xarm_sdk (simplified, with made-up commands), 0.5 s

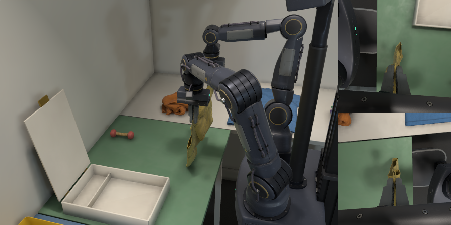R 355 -294 278, 0 0 -100, -100 0 0, 4. L 353 11 279, 1 -1 -100, 100 -1 1, 4. Base. Camera 67 1131 984, 28 -82 -50, -95 -30 -3
right.set_servo_cartesian([354.7, -294.5, 278.2, 180.0, 0.1, -89.8])
right.set_gripper_position(32)
left.set_servo_cartesian([353.2, 10.9, 279.1, 179.6, 0.5, 89.7])
left.set_gripper_position(31)
base.move(0.0, 0.0, 0.0)

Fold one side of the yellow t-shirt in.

right.set_servo_cartesian([327.5, -294.8, 310.6, 179.8, 0.1, -89.8])
right.set_gripper_position(47)
left.set_servo_cartesian([326.0, 10.7, 311.0, 179.7, 0.4, 89.7])
left.set_gripper_position(41)
base.move(0.0, -0.1, 0.0)
